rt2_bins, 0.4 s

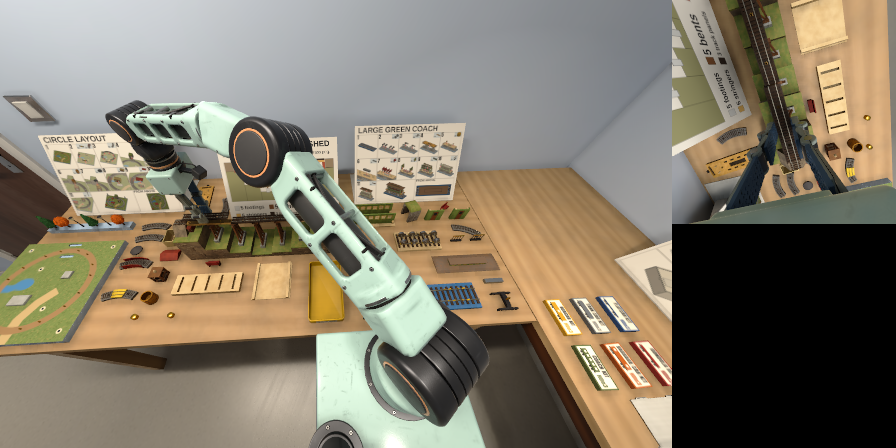R 457 505 184, 0 -2 -100, -100 0 0, 25. Base. Camera -5 132 699, 61 -4 -79, -6 -100 0

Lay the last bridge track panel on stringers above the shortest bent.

0 128 129 123 128 128 128 223 128 128 128
